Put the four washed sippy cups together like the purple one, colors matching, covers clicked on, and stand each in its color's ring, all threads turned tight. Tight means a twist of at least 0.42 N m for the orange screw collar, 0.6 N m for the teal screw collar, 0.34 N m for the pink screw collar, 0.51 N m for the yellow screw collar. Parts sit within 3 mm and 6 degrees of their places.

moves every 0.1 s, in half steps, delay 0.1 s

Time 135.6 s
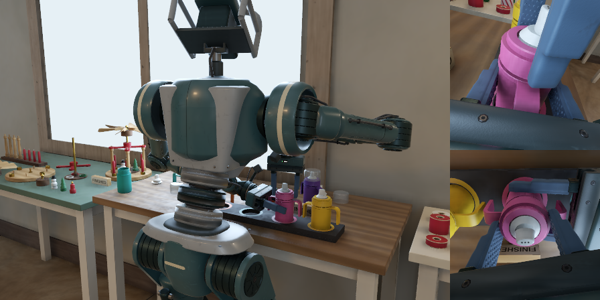C512 R548600545500600500414500551058e615547513 L550609542583521448447500415056e441580606

R498500502500602500500
R498500502500590502500
R498500500500570502500
R498500500500544502500
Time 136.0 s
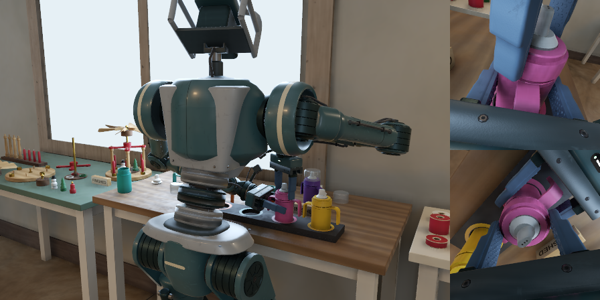C512 R548600545500600500468500595058e615549513 L550609542583520448447500415056e441580606

R498500502500520502500
hold
hold
R498500502500502500492
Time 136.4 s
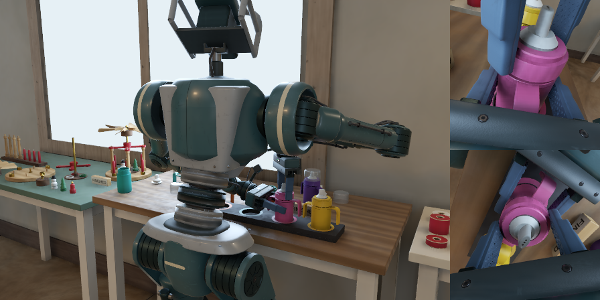C512 R548600545500600500480500598058e615550513 L550609542582521447446500416056e442579607

hold
hold
R500500502502504502500
R500500502502508502500
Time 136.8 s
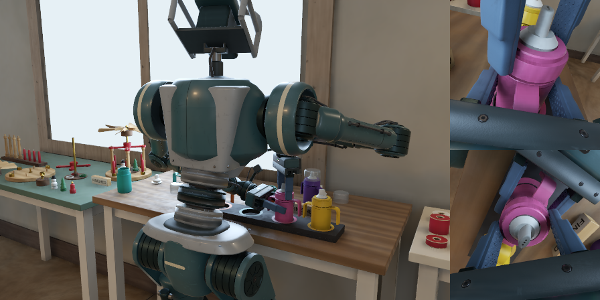C512 R548600545501600500481501598058e615550513 L550609542582521447446500416056e442579607

R500498502502510502500
R498498502500510500500
hold
hold
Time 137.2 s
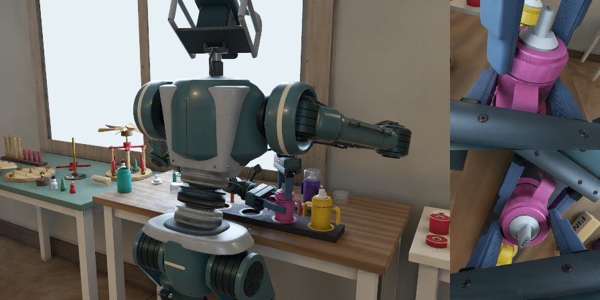C512 R548600545501600500485500599058e615550513 L550609542582521447446500416056e442579607

R500500502
hold
hold
R500500502502506502500
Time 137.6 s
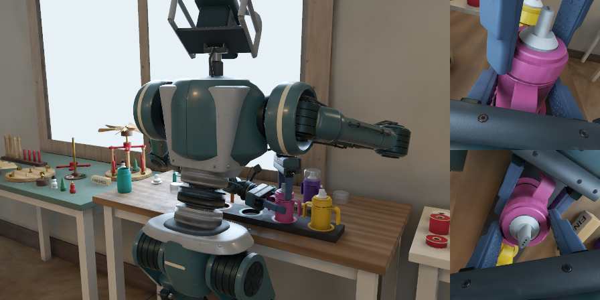C512 R548600545501600500486501599058e615550513 L550609542582521447446500416056e442579607

R500500502502510502500
R500500502500512502500
R498500502500510500500
hold
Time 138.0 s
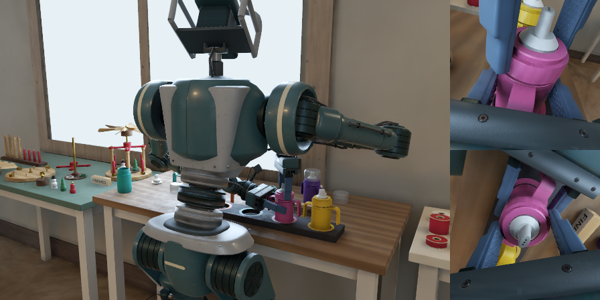C512 R548600545500600500491500600058e615550513 L550609541582521447446499416056e442579607

hold
hold
R502500502500504502512 L500500502500498500527
hold
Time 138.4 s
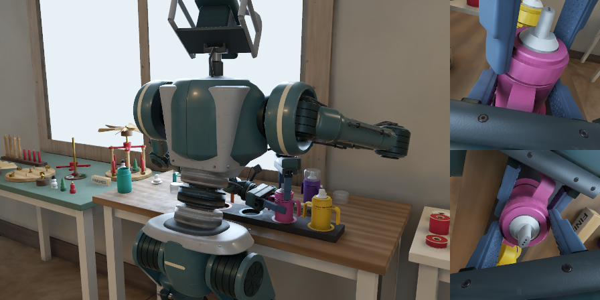C512 R548600545500600500492500600058e614550513 L550609541582521447446500416056e442579607

R500500500500502500500 L502502502
hold
hold
R500500498
